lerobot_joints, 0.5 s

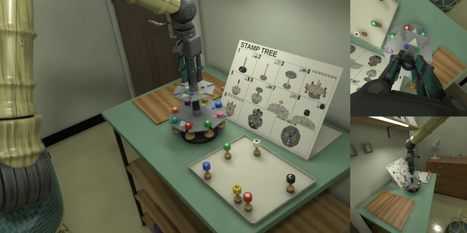R joints 158 -15 -7 106 21 -55 163, 698 -174 237, 0 0 -100, -5 100 0, 28. Torso joints 499. Base. Camera -14 -983 779, 51 67 -54, 73 -67 -15
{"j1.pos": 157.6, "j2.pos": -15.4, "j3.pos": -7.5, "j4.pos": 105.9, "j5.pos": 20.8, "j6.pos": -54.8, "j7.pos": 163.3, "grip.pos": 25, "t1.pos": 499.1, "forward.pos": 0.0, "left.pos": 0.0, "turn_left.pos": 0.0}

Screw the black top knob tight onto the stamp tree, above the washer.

{"j1.pos": 157.5, "j2.pos": -15.3, "j3.pos": -7.3, "j4.pos": 106.0, "j5.pos": 20.8, "j6.pos": -54.6, "j7.pos": 163.1, "grip.pos": 35, "t1.pos": 499.0, "forward.pos": 0.0, "left.pos": 0.1, "turn_left.pos": 0.0}
